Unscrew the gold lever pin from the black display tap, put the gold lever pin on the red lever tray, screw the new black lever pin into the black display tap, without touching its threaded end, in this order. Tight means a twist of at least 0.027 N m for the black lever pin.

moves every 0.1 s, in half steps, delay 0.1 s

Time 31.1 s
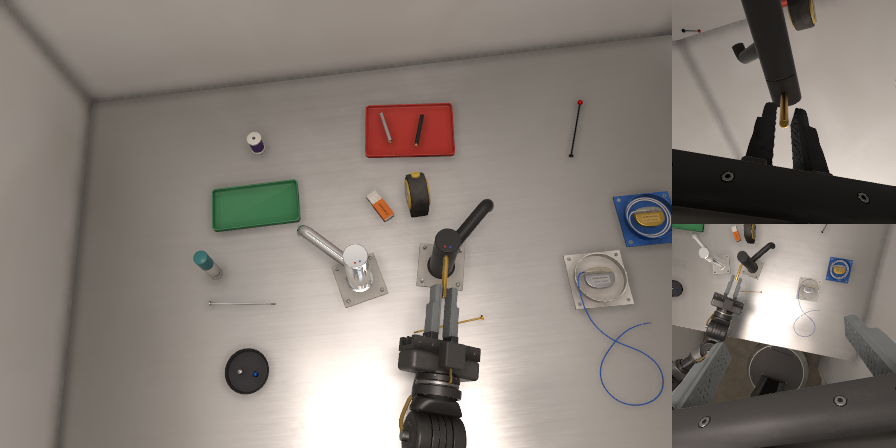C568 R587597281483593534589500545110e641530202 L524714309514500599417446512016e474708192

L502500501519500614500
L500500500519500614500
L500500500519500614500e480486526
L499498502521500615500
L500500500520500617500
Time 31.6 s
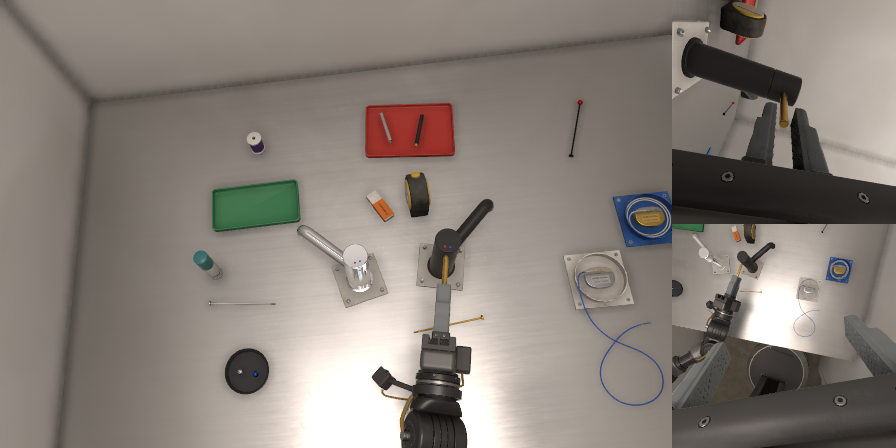C568 R587597281483593534589500545110e641530202 L524714309514500599499400500016e470705197

L500500500519498614500
L502500501519498614500
L502498501521500615500
L500500500520500617500
L500500500518500616500e486486527
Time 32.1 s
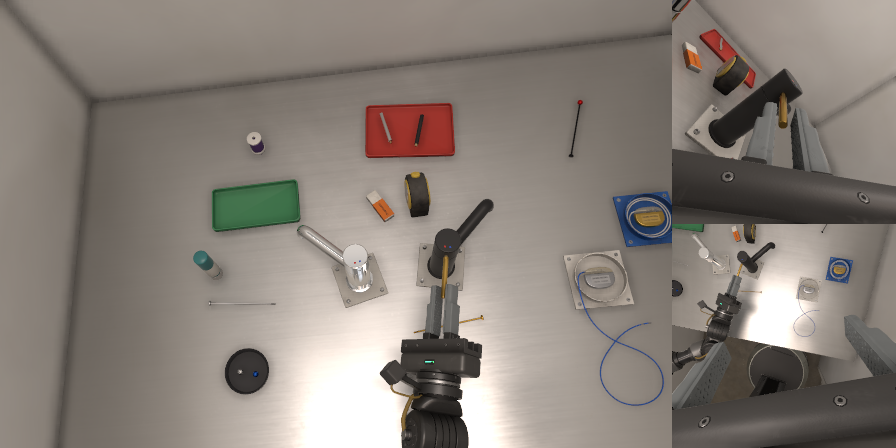C568 R587597281483593534589500545110e641530202 L524714309514500599583445488016e466703203

L500500500519498614500
L500498500517500603500
L500500500510500567500
hold
hold
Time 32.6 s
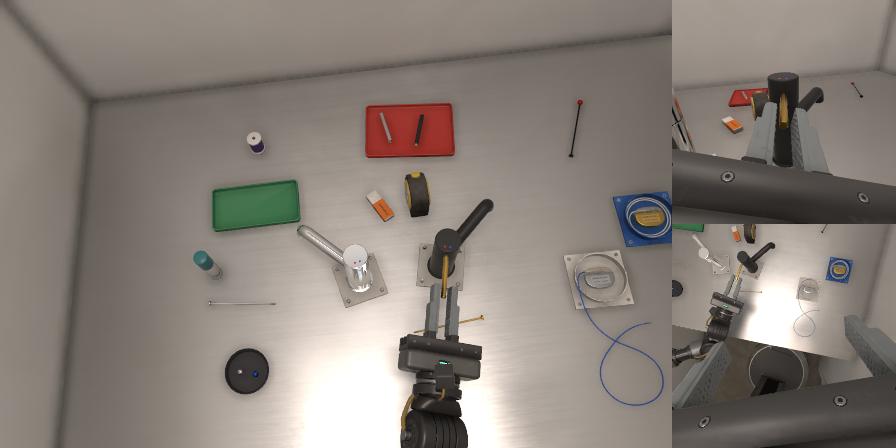C568 R587597281483593534589500545110e641530202 L524714309514500599595529486016e464700208

L500500500500500500484
hold
hold
hold
L500500500498500488500
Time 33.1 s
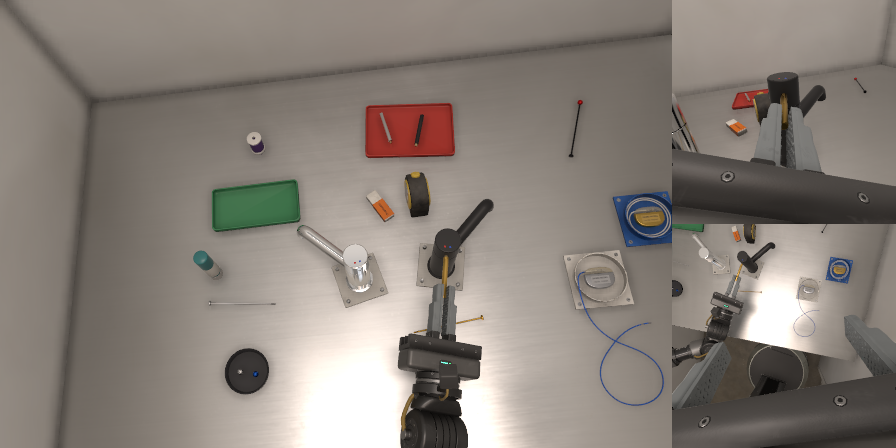C568 R587597281483593534589500545110e641530202 L524714309514500599594532487007e464700208

L500500500492500451500
L501500498487500412500
L501500498481500390500e507508483
L501500498481500386500
L501500498482502384500
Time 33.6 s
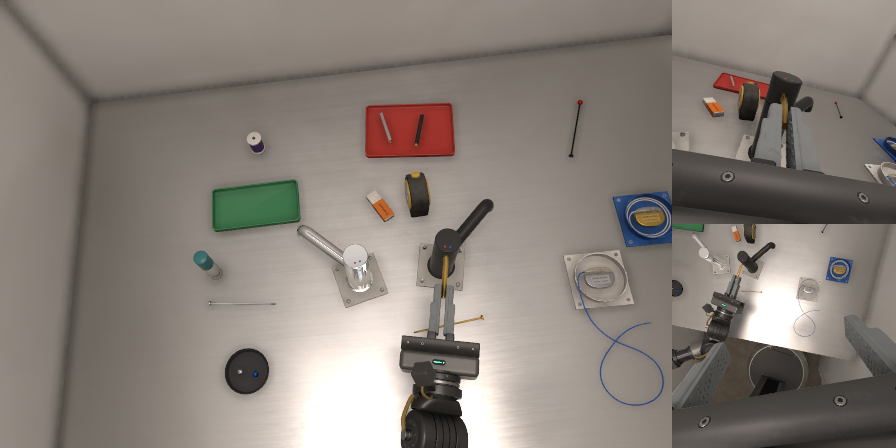C568 R587597281483593534589500545110e641530202 L524714309514500599598483486006e465701205

L501500498482502384500
L501500498480500383500
L501500498481500386500
L501500498481502386500
L502498496481502386500e510508481
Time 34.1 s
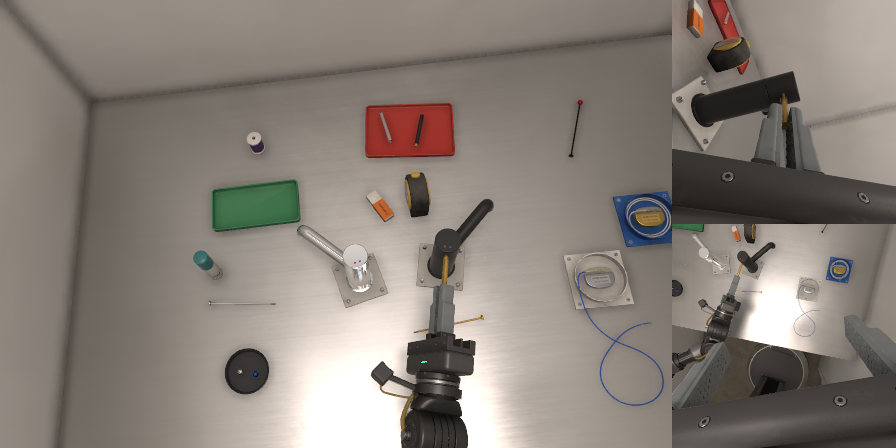C568 R587597281483593534589500545110e641530202 L524714309514500599538408495006e468704200

L502498496482500384500
L502498496481500386500
L502498496482502384500
L502498496482502384500
L502498496482500384500e518512479
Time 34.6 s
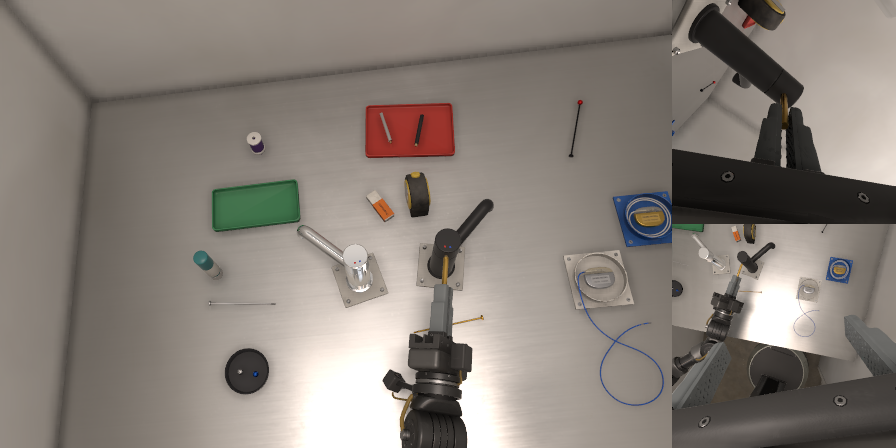C568 R587597281483593534589500545110e641530202 L524714309514500599445417508006e472707194

L502498496482500384500
L502498496481500386500
L502498496481500386500
L502498496481500386500
L502498496481500386500
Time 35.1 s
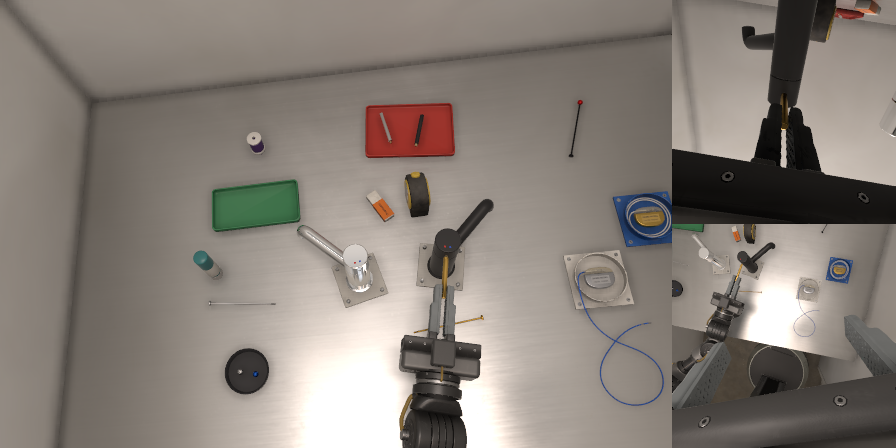C568 R587597281483593534589500545110e641530202 L524714309514500599401502514007e478710189

L500498496481500386500e524508480
L500498496481500386500
L500498496482500384500
L500498496482500384500
L500498496481500386500
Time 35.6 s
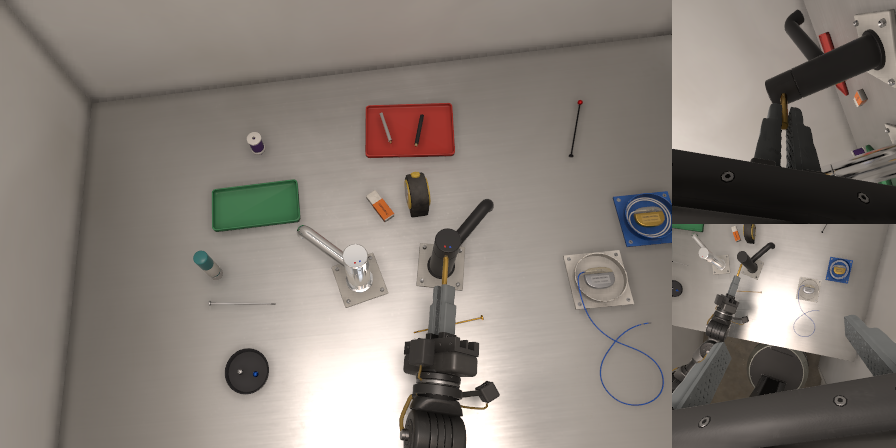C568 R587597281483593534589500545110e641530202 L524714309514500599448585507007e485712184

L500498496482500384500e529506482
L500498496482500384500
L500498496482500384500
L500500496481500386500
L501500494481500386500
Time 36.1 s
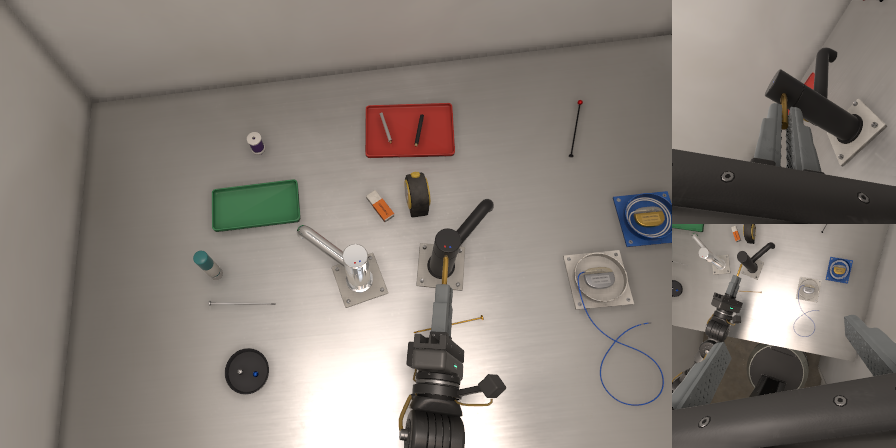C568 R587597281483593534589500545110e641530202 L524714309514500599542590494007e493714181

L501500494481500386500e537504485
L501500494484500395500
L501500494490500433500
L501500494495500472500
hold
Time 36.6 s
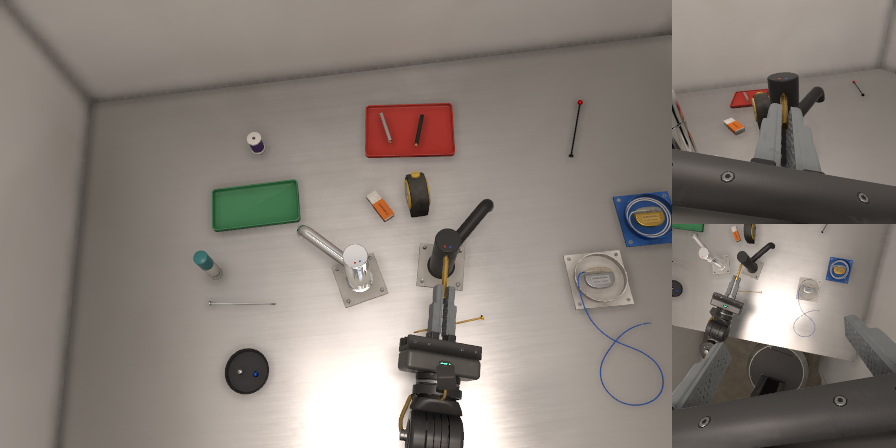C568 R587597281483593534589500545110e641530202 L524714309514500599596525486007e501715178

hold
L501500494500500500510
L501500494500500500509
hold
hold
